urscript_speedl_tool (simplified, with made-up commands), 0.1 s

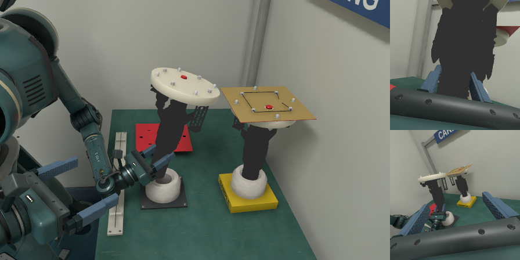R -155 411 457, 66 7 75, 75 10 -66, 110. L -45 630 866, 78 -37 51, 56 4 -83, 54. Base. Camera 1505, 4 54 84, 100 -7 0

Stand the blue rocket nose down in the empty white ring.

right: speedl(in_tool([0.000, 0.000, 0.000, 0.00, 0.00, 0.00]), a=5)
right: rq_move(0)
left: speedl(in_tool([-0.021, 0.010, 0.043, 0.02, 0.10, -0.03]), a=5)
left: rq_move(152)
set_base([0.000, 0.000, 0.00])
